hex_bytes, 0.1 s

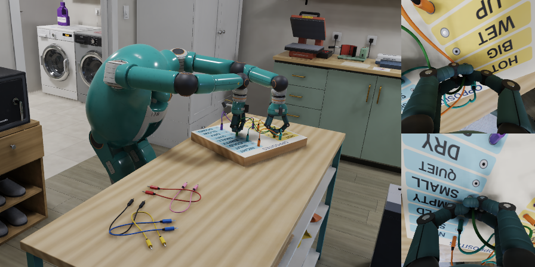R 200 635 1728, 1 100 -1, 47 0 88, 0, tips 0 -7 129, 12 0 128, -12 0 129. L 382 641 1746, 4 100 -3, 99 -3 17, 0, tips 0 7 128, 12 0 127, -12 1 127. Base. Camera 705, 2 35 94, 100 -6 0

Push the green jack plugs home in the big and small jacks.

7FB7F9826800800800FFF80080F8008008008008008008007F280E7CE800800800FFF800800800800800800800800800800800800
